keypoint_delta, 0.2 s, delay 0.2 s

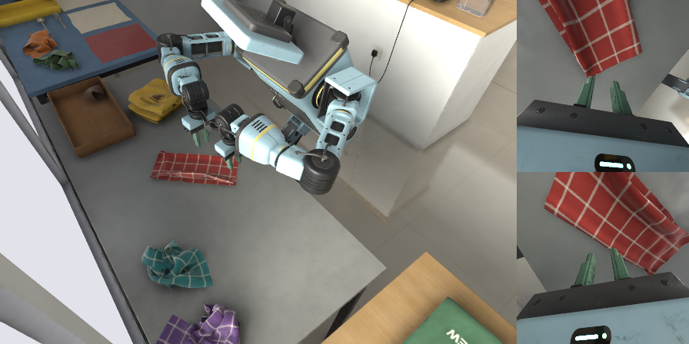R -207 874 897, -2 100 -5, -73 -4 -68, 28. L -84 871 788, 0 100 6, 70 -4 72, 29. Base. Camera 954, 0 76 65, 100 0 0

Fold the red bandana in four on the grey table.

R536502505507499488492499508 L497501491508500494493500512 B500500500
